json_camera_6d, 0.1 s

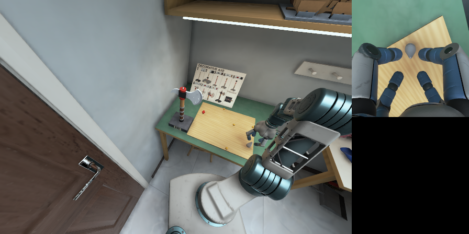R 510 143 755, -1 64 77, -98 -15 12, 46, tips 0 -33 158, 33 0 157, 0 32 157, -32 0 157. Base. Camera 773, 0 -64 -77
{"arm": {"position": [0.510, 0.143, 0.755], "rotation": [-0.188, 0.753, -0.630, -0.982, -0.148, 0.116], "gripper": 0.046, "thumb": [0.000, -0.033, 0.158], "index": [0.033, 0.000, 0.157], "middle": [0.000, 0.032, 0.157], "ring": [-0.032, 0.000, 0.157]}, "base": [0.000, 0.000, 0.000]}

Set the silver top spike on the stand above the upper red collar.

{"arm": {"position": [0.509, 0.142, 0.755], "rotation": [-0.197, 0.751, -0.630, -0.980, -0.151, 0.126], "gripper": 0.046, "thumb": [0.000, -0.033, 0.158], "index": [0.033, 0.000, 0.158], "middle": [0.000, 0.032, 0.158], "ring": [-0.033, 0.000, 0.157]}, "base": [0.000, 0.000, 0.000]}
